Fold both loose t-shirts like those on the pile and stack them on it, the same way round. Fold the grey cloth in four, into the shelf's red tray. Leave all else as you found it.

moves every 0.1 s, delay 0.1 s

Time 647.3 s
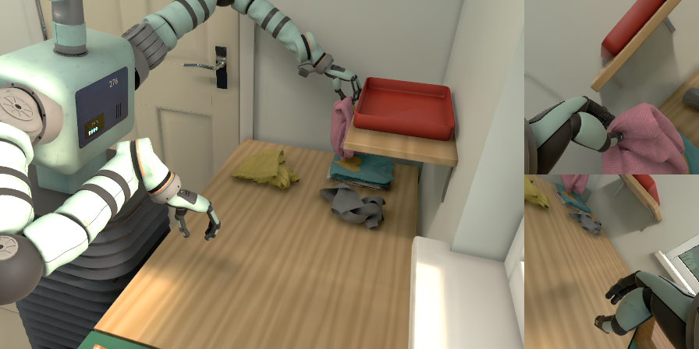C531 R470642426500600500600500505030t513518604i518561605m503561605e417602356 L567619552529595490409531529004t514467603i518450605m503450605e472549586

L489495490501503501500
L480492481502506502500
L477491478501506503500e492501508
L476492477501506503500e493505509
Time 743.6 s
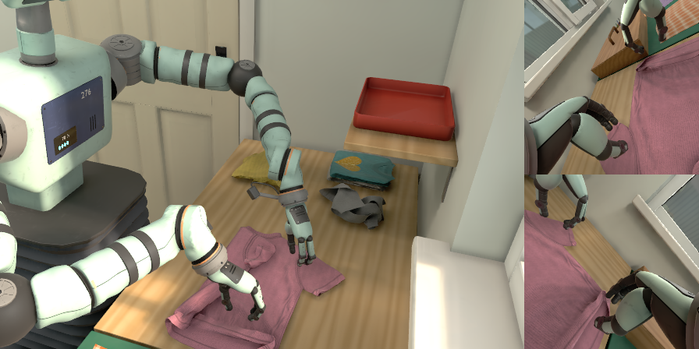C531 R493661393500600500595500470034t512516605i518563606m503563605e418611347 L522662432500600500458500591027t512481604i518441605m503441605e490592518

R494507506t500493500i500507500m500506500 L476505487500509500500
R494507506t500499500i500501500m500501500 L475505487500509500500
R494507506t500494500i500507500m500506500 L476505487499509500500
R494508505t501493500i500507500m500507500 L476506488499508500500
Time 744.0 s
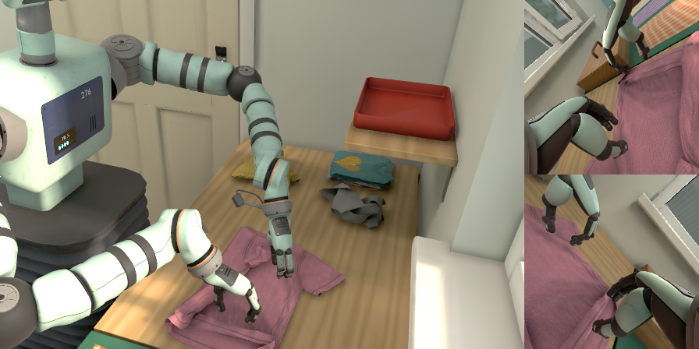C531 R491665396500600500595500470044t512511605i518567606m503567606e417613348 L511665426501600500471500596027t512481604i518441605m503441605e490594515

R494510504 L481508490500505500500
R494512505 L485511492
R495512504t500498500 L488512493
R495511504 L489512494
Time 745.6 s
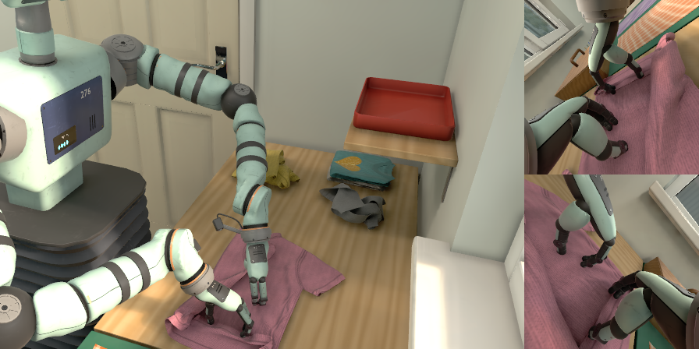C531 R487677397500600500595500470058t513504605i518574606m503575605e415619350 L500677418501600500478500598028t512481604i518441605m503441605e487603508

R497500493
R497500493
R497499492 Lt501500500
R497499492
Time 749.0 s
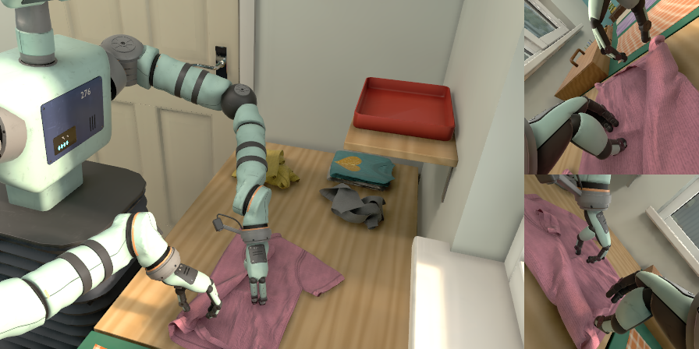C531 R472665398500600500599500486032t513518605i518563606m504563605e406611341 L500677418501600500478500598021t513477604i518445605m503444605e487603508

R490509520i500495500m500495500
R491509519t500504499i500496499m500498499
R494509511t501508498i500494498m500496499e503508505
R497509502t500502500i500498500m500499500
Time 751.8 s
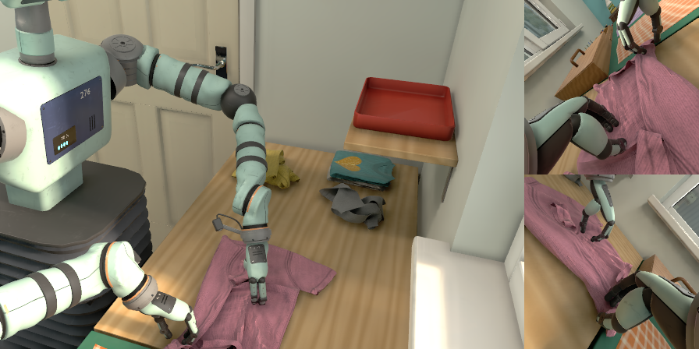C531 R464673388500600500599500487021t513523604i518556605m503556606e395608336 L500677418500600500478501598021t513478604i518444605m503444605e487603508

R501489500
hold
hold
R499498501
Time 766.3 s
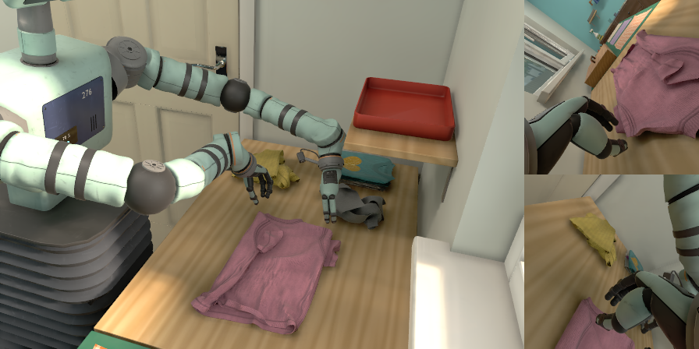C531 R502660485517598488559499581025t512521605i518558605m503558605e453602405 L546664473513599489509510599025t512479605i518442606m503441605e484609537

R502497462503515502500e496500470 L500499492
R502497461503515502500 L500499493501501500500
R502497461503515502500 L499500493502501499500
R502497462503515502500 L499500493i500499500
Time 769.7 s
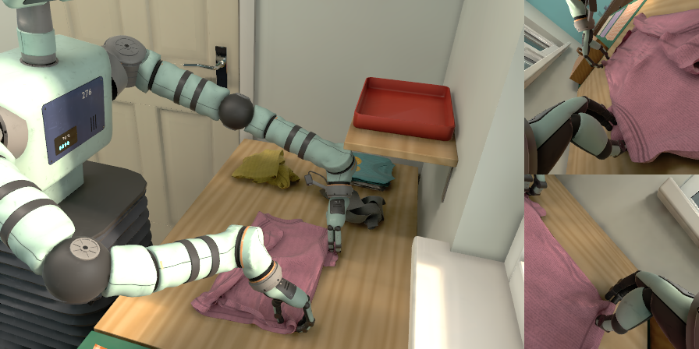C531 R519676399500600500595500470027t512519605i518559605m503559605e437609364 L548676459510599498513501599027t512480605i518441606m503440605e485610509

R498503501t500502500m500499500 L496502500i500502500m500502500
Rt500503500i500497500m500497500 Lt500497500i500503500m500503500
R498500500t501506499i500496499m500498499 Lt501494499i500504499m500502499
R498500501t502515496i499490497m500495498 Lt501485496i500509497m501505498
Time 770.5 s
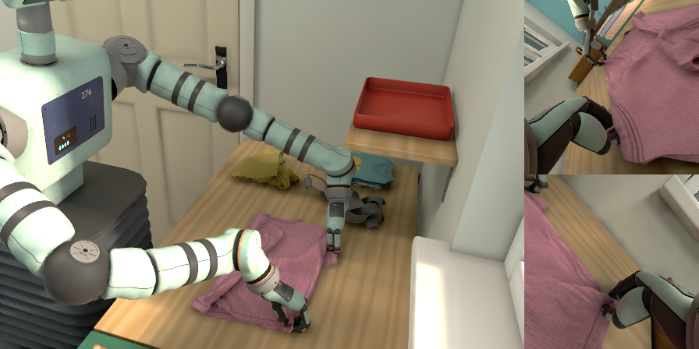C531 R517678399500600500595500470001t514536600i517548603m504551603e437610365 L548677459510599498513500599003t513466601i517451603m504449603e484609504

R497498501t501511496i500490497 Lt502487495i500510497m500504499
Rt501511495i500489496m500497499 Lt502486494i500511496m500504499
R498499501t502513495i500488496m500496499 Li500512496m500505499
R497499501 Lt501485494
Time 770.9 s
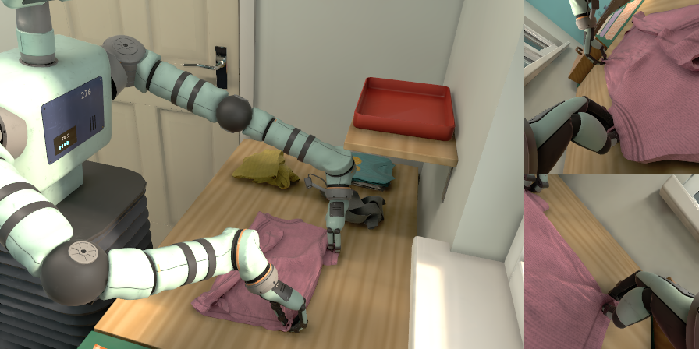C531 R517677399500600500595500470000t514537601i517549604m504548603e436610364 L548677459510599498513500599002t514465602i517451604m503450603e484609503

hold
R498499501t501514494i499486495m500496499 Lt501484493i499513495m500505498
R498499501
Rt501515493 Lt501483493
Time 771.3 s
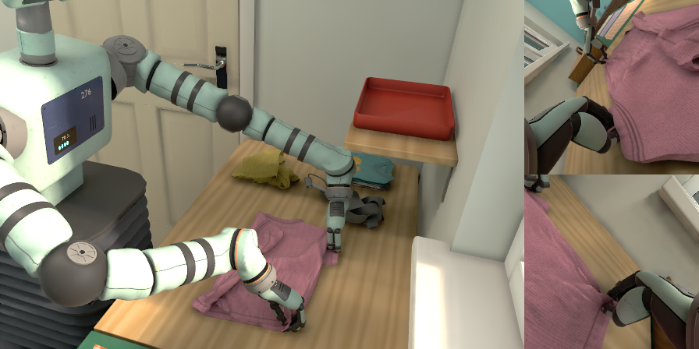C531 R516677399500600500595500470000t514537602i518548605m504547603e436610364 L549677459510599498513500599002t514466602i518451604m503451604e484609503

Ri499486494m500496499
Rt501516493 L497499501i499514495m501505498
R499498501m500495498 L501497500500498498500e501503509
R499497501i497486494 L504495498500495496500m501506498e502505519
R499496501t501516492i497485494 L505494498500494495500t501482492i499515494
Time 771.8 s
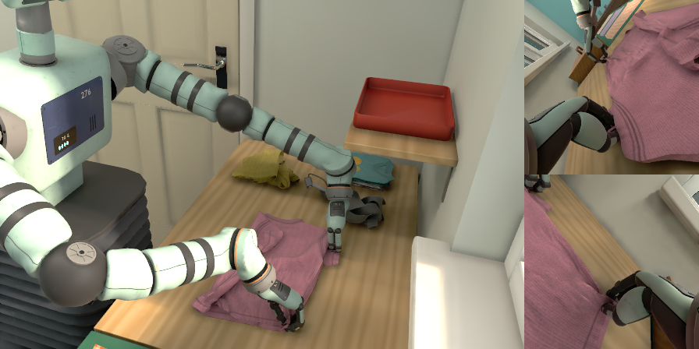C531 R516677399500600500595500470000t514537602i520548605m503546604e436610364 L549677459511599498512500599002t514465603i518451605m504451604e485609505

R498495501 L506493499499494495500m500506498
R497495500499500498500 L506491498499494495500
R497494500499500497500t503517492m501495498 L506489497500493495500i499515494
R497494501499500497500 L506489498500492495500t502481491m500506497
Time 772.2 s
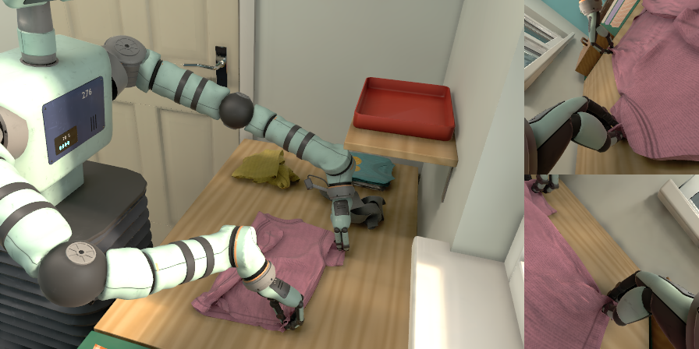C531 R516676400501600500595499470000t513537602i517548605m503545603e436610363 L553675458519598499503500600002t514466603i518451605m504452604e485610512

R497494501499500497500i499484493 L506490498500492496500
R498494501499500497500 L507490499500493496500
R498495500 L507490498500494495500
R498497500500500499500 L503493499500496497500i499516494
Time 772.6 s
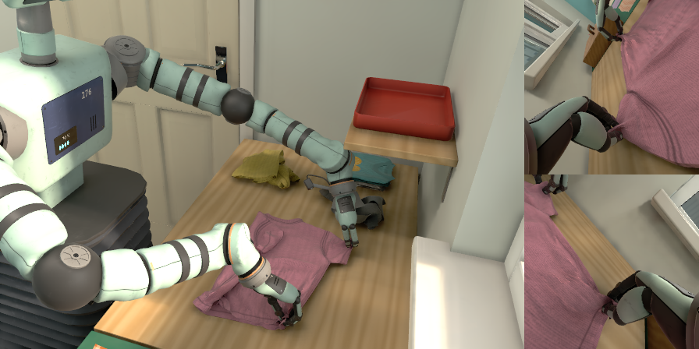C531 R515674400506600498595494470000t513537602i517548605m504545604e435610362 L557671457525597502491500600002t513466603i517451605m503452604e486608515

R498498500500500499500
Lm500507498
Lt503480491i501516493
hold
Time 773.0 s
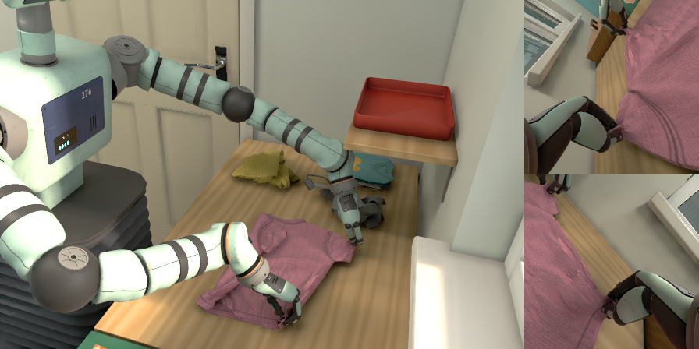C531 R515673400507600498595493470000t513537602i517548605m504545604e434610361 L559670457527596503487500599001t512466603i515452605m503453604e486608516

Lt503479491m501507497
Lt503479490
R498498501499500499500 L496494501500500498500
R496495502499500496500 L490486503500500497500i501516493
R494493502498500494500 L485481505500501496500e503487529
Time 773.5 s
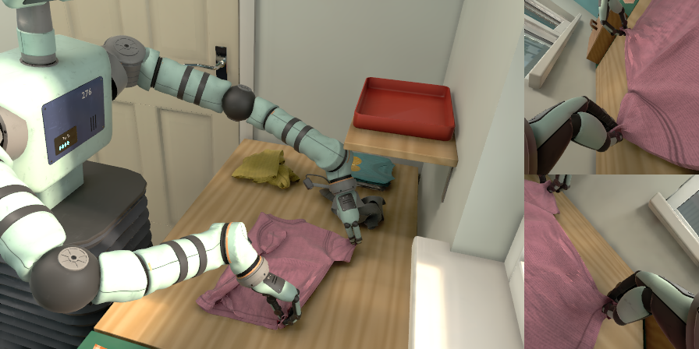C531 R515673400508600497595492470000t513537602i517548605m504545604e434610361 L558668457529596504487500599001t512466603i515452605m504453605e487608518

R492493502498500494500 L482481506501501495500
R492494502498500494500 L480483506501501495500
R493495502498500494500 L479485506500501496500
R493496502498500494500e497503497 L478487507500501496500
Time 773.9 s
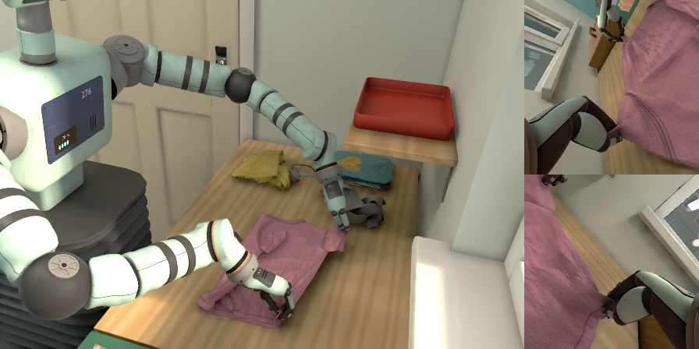C531 R512671401517598494594482470000t513537602i517548605m504545604e431611359 L551661459536593504489500599001t512466603i513452605m504453605e487601532

R492496502498500494500e497503498 L477489507500501495500
R492496502498500494500e495505498 L476492507501501495500
R492497502498500494500e495506499 L475493507501501496500
R491498503498500494500 L475496507500501496500
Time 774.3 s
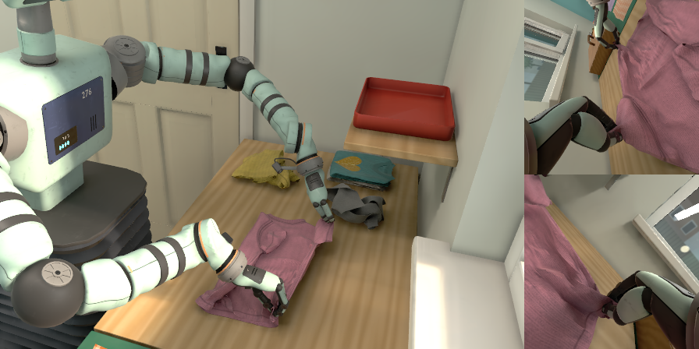C531 R509670402526596492592472471000t513537602i517548605m504545604e429613357 L541657462543590504490500600001t512466603i513452605m504453605e486596543

R492498503498500494500 L475498507500501496500
R492500503498500494500 L476499507500501496500
R492500502498500493500 L477502507501501495500
R492500502498500494500 L477504507501501495500
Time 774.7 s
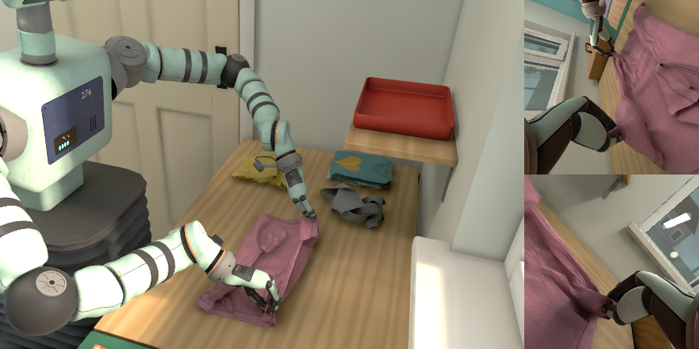C531 R506670403535593489589463472000t513537602i517548605m504545604e426617357 L531657465549587504491500600001t512466603i513452605m504453605e482597551

R493500502498500494500 L478505506500501495500
R493502502498500494500 L480507506500501495500
R494502502498500494500 L482509506500501496500
R494502502498500494500 L483509505500501496500
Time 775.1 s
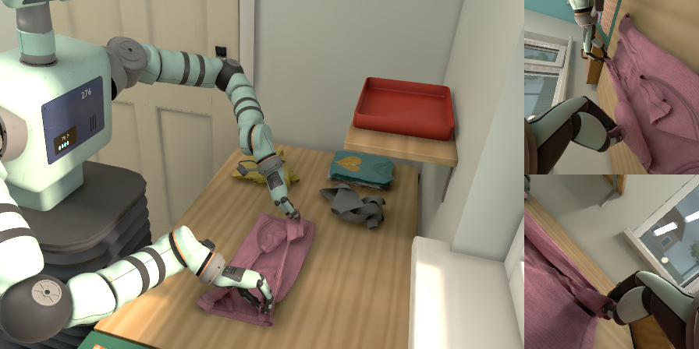C531 R504670403544589486585454473000t513537602i517548605m504545604e423621357 L522660468556583504493500600001t512466603i514452605m504453605e477603557

R495502501498500493500e497506503 L485511504501501495500
R495503500498501493500e498506503 L487512503501501495500
R496503501498501494500 L489513503500501495500
R497503501498500494500 L492514502500501495500
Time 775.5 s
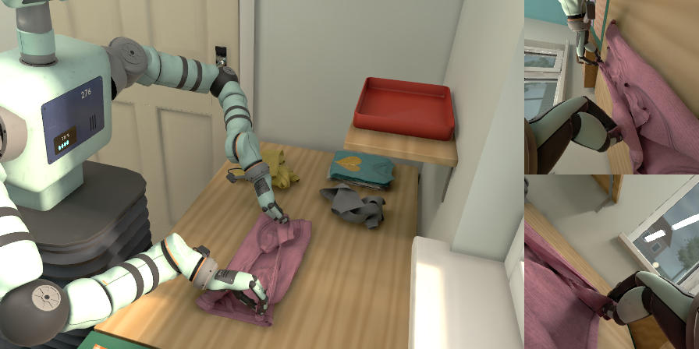C531 R502672404552584483580445474000t513537602i517548605m504545604e421624358 L516665470562578503495500600001t512466603i514452605m504453605e473609560

R497503501498500494500 L494514501500501495500
R497503500498500495500 L496512501500501496500
hold
R499499500
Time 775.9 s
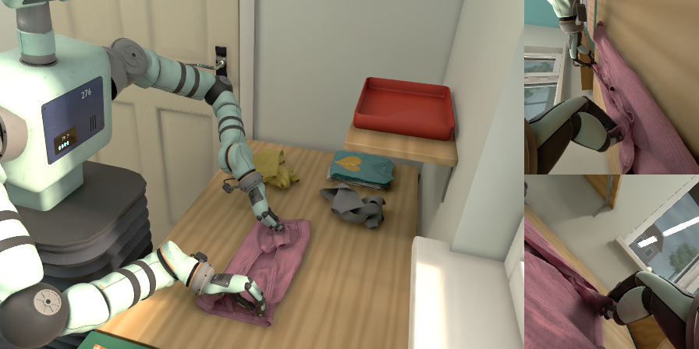C531 R502674404559579481575438476000t513537602i517548605m504545604e420627359 L514671470567574502496500600001t512466603i514452605m504453605e469616561

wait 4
L500499500
hold
hold
R498498500
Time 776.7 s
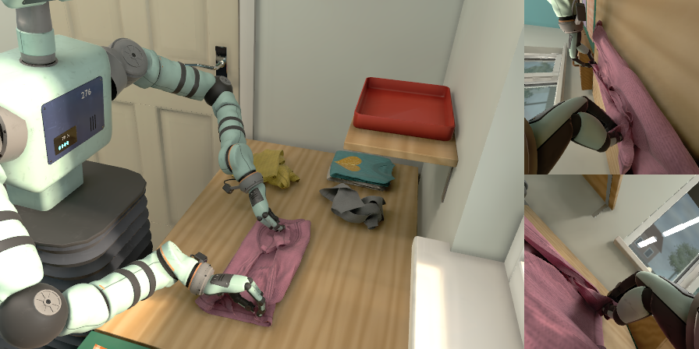C531 R502674404559579481575438476000t513537602i517548605m504545604e420627359 L515671470567574502496500600001t512466603i514452605m504453605e469616561

R497497501t502512495i500488495m500497499 L499498500500500501500t503484493i503514494m500505497
R497497501t501501499i501496498m500502500 L498498500t502496498i503506498m500500499
R497497500t500492502i501502500m500505501 L498498500500500502500t501504501i502499500m500497500
R497497500t500487502i500506500m500509501 L498498500t500510501i502493500m500492501
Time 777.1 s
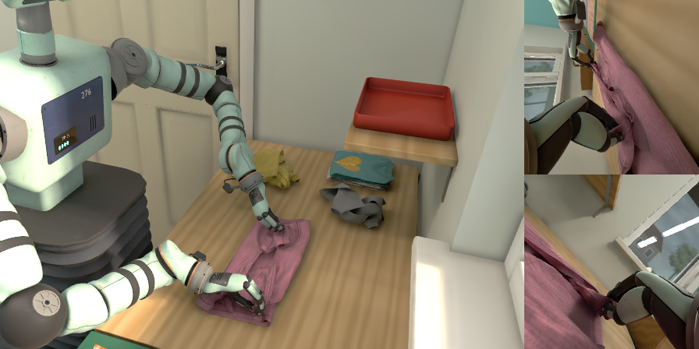C531 R501673404559579481575438476000t513536602i518548605m504546604e419627359 L514671470566575502496500600003t513467603i516452605m503452605e469616561

R497497501t500489502i500505500m500505501 L498498500500500502500t499507501i502495500m500496501
R495496501501500501500t500491501i500506501m500505501 L494498502500500504500t500509500i502493500m500494500
R493495502501500502500t500497500i500503500 L491498503500500506500t500503500i500498500m500498500
R492495502501500503500t500498500i500503500m500503500 L490498503500500507500t500503500i500497500m500497500
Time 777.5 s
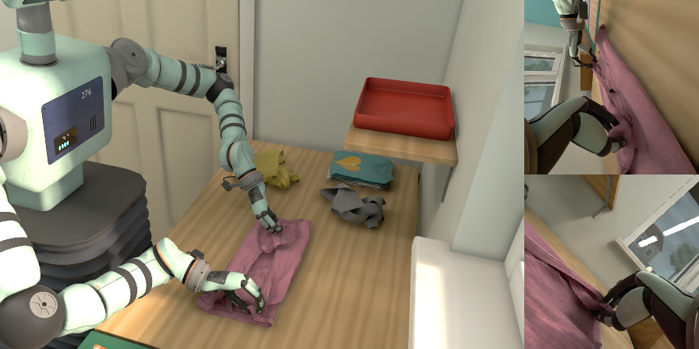C531 R499672405558580482576440476016t513524604i518554605m504553605e418627358 L513671471562579502496500600018t513476604i518446605m503446605e470614561

R492496502501500503500t500499500 L491498503500500508500t500502500i499498500m500498500
R493496502501500502500t500498500i500502500m500502500 L491497503500500508500m500497500
R493494502501499503500t500497500i500502500m500502500 L491497503500500507500t500502500i500498500
R492490501501494505500t500498500 L492493500500500506500
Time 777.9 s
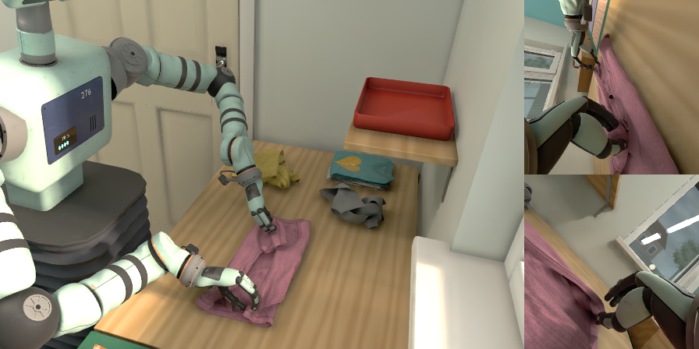C531 R496671406554582483578443475020t513523604i518556605m504556605e417627357 L508671472552585502496500600023t513478604i518443605m503443605e471610562

R492486500501490507500t500498500i500502500m500502500e503474482 L494488498500500506500m500499500
R492484500501488508500 L495485497500500506500t500501500i500499500
R493483500501488508500t500498500m500502500 L495486497500500506500t500501500i500499500m500499500
R493483500501488508500i500501500 L495486497500500506500
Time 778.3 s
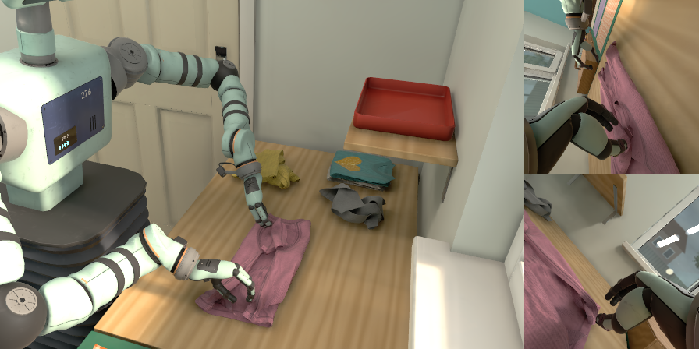C531 R493665406547588492587452487024t513521604i518558605m504558605e417618350 L506666471544590502496500600025t513479604i518442605m503442605e473605562

R492483500501487508500t500498500i500501500 L495485498499500506500t500502500i500499500m500499500
R492483500501487508500i500501500m500501500 L495485498499500505500
R492484500501488507500i500501500e500466489 L495487495500500505500i500499500m500499500
R492490501499487506500e499471491 L498490486500501505500
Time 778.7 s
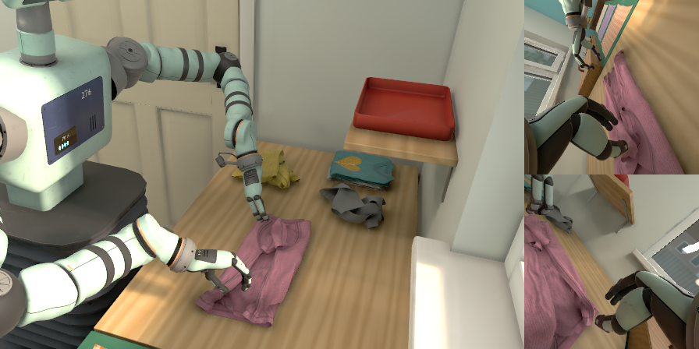C531 R489659407537593501593463504027t513519604i518559605m504559605e417605344 L504661470536593501496500600027t512481604i518441605m503441605e475599562

R493496501497486505500i500501500 L501493477500503504500i500499500
R493498501497485504500 L501494473500503503500
R492498501497485504500t500499500m500501500 L501494472500503503500
R491498502496485504500 L501494473500503503500e513497473
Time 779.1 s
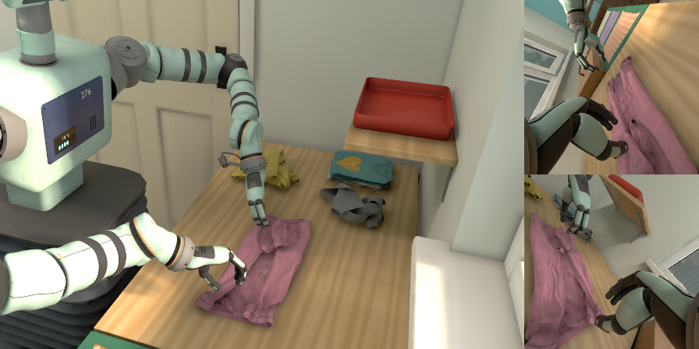C531 R486657407529595504592471526028t513519604i518560605m504560605e416594341 L504658460530595500500500600029t512481604i518440605m503440605e480598554

R492498502496485504500 L501494473500504503500t500501500m500499500
R492498502497485504500 L501494473500504503500
R492499502497485504500t500499500i500501500 L501494473500503502500i500499500
R492499502496485504500 L501494473500503503500
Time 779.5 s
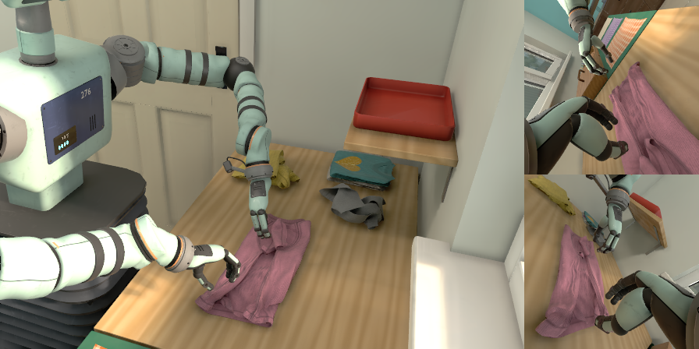C531 R482657408523597505585478548029t512518604i518560605m504561605e416586340 L505656447525597499505500600030t512482604i518440605m503439605e485597543

R492498503496485504500m500501500 L501495474500503503500
R492498503496486504500 L501494474500503503500
R492499503497486504500t500499500 L501494474500503503500t500501500m500499500
R492498503497485504500 L501494474500503503500
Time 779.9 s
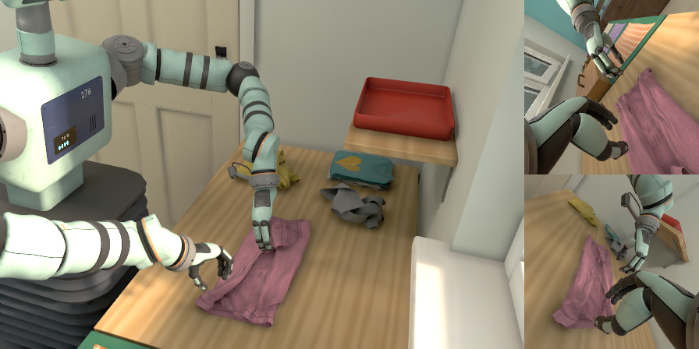C531 R479657409517599503572486568031t512518604i518561605m504561605e419577342 L506655435520598499510499600030t512482604i518439605m503439605e489596531

R492499503496485503500i500501500 L501496473500503502500i500499500
R494505502496487501500 L499506470500503502500
R495511503497488500500m500501500 L497516466501503501500t500501500
R496513503497489500500 L496520464502504500500
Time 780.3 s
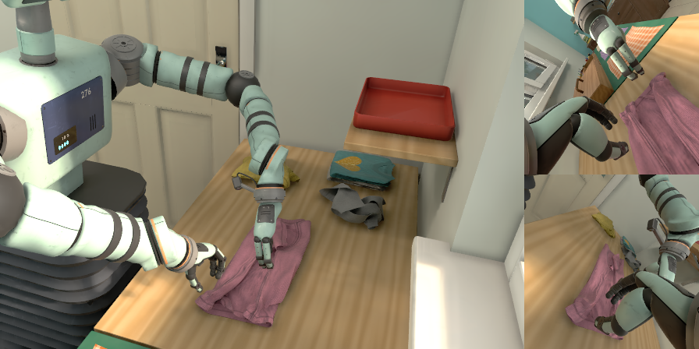C531 R476659409513599501557491582032t512517604i518562605m504562605e424568346 L507656422516599498515499599032t512483604i518438605m503438605e489598517

R496513504498489499500t500499500 L496520464502504500500m500499500
R496513504498489499500 L495521464502503500500
R496512504497490499500 L495519467502503500500
R497507503498494499500 L497511480501502500500
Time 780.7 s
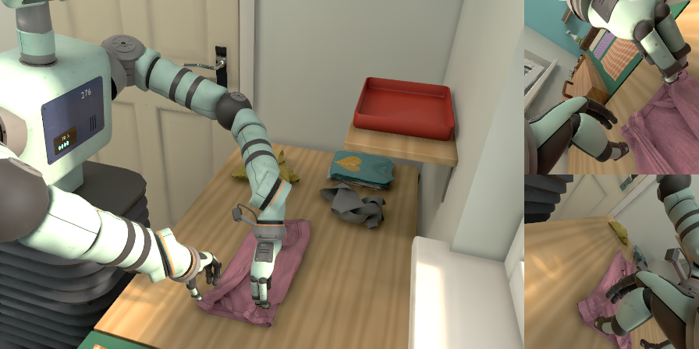C531 R475666410515599500541494591033t512516604i518562605m504562605e429569350 L505666405515599502521495598033t512483604i518438605m503437605e484605497

R498501502
hold
hold
hold
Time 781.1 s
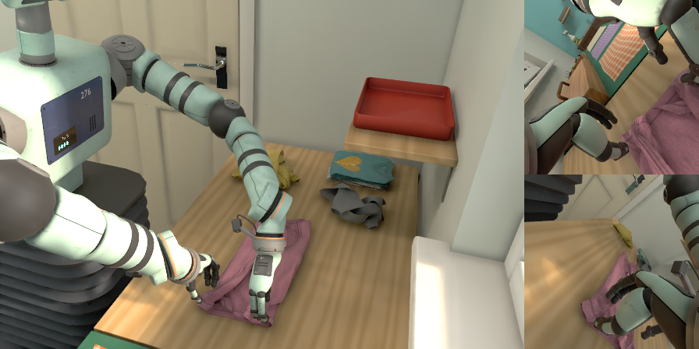C531 R474667411515599499538495592033t512516604i518562605m504562605e431570351 L505668402515599502522495597033t512483604i518438605m503437605e481606490

hold
L499499502
hold
hold
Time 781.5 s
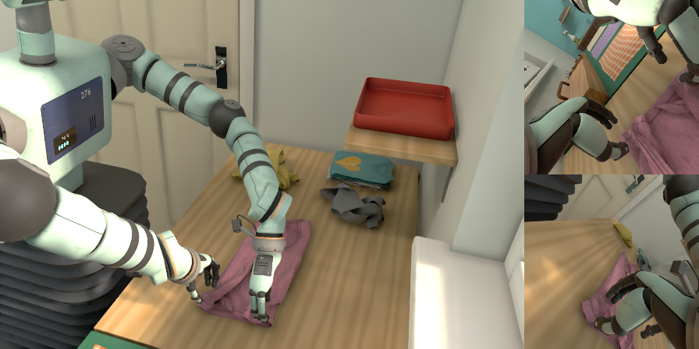C531 R474667411515599499538495592033t512516604i518562605m504562605e431570351 L505668402515599502522495597033t512483604i518438605m503437605e481607490

L499498502
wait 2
R502513502 L498510503
R504526503 L497521504
R502521502 L498517503
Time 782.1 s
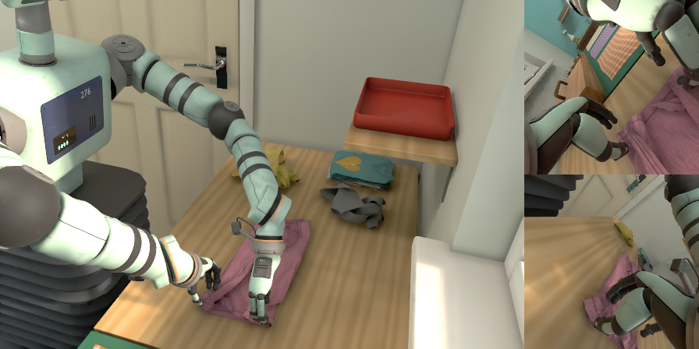C531 R475672411515599499538495592033t512516604i518562605m504562605e431572351 L505672403515599502522495597033t512483604i518438605m503437605e480608490

R500509501 L499508501
R499505501 L498504501
R499504501 L498503502
R499502501 L499502502t501501500
